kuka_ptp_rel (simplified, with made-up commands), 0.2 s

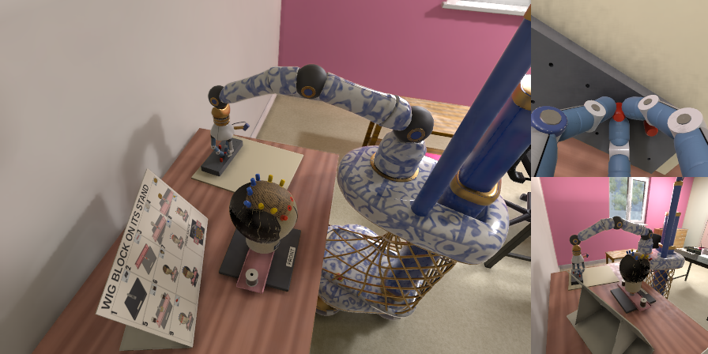R joints -24 66 -14 52 14 64 -92, 655 195 56, 0 0 -100, -25 97 0, 7, tips 0 -12 146, 10 6 146, -10 5 147. Torso joints 516. Base. Camera 48 861 823, 37 -60 -71, -84 -54 2

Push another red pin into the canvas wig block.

PTP_REL {A1 -0.14, A2 -1.45, A3 0.00, A4 0.31, A5 -0.30, A6 1.12, A7 0.20}
GRIP(9.6)
SET_thumb({thumb_x 0.0, thumb_y 10.7, thumb_z -7.4})
SET_index({index_x -11.9, index_y -6.6, index_z -11.5})
SET_middle({middle_x 11.8, middle_y -6.6, middle_z -11.6})
